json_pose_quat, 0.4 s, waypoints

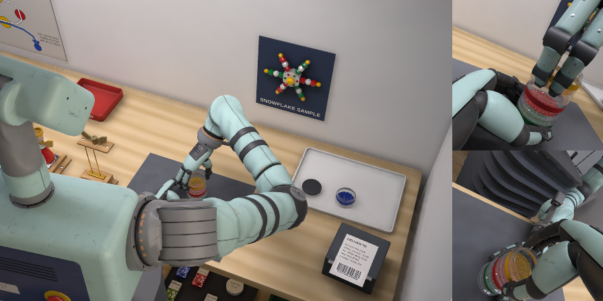R 404 -144 80, 1 1 -100, -75 66 0, 50, tips 13 8 105, 18 70 105, 4 70 105. L 406 -139 19, 18 -92 -34, -98 -19 -1, 43, tips 15 -12 105, 19 -67 105, 3 -68 105. Base. Camera -420 -426 1154, 65 16 -74, 23 -97 -1
{"right": {"position": [0.404, -0.144, 0.080], "rotation": [0.004, -0.413, 0.911, 0.002], "gripper": 0.050, "thumb": [0.013, 0.008, 0.105], "index": [0.018, 0.070, 0.105], "middle": [0.004, 0.070, 0.105]}, "left": {"position": [0.406, -0.139, 0.019], "rotation": [0.364, 0.629, -0.523, 0.446], "gripper": 0.043, "thumb": [0.015, -0.012, 0.105], "index": [0.019, -0.067, 0.105], "middle": [0.003, -0.068, 0.105]}, "base": [0.000, 0.000, 0.000]}

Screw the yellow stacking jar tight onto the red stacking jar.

{"right": {"position": [0.405, -0.145, 0.081], "rotation": [0.003, -0.498, 0.867, -0.001], "gripper": 0.030, "thumb": [0.013, 0.024, 0.103], "index": [0.017, 0.059, 0.104], "middle": [0.003, 0.064, 0.104]}, "left": {"position": [0.406, -0.139, 0.018], "rotation": [0.366, 0.630, -0.521, 0.445], "gripper": 0.028, "thumb": [0.018, -0.050, 0.091], "index": [0.017, -0.042, 0.099], "middle": [0.003, -0.053, 0.101]}}
